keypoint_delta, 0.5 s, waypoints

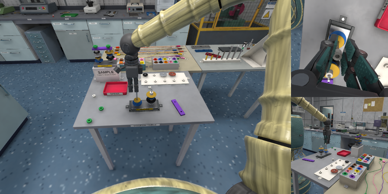R -64 444 550, -1 100 1, -5 -1 100, 18. Camera 595, 0 68 73, 100 0 0

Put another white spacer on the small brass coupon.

R499560500501501506501501492
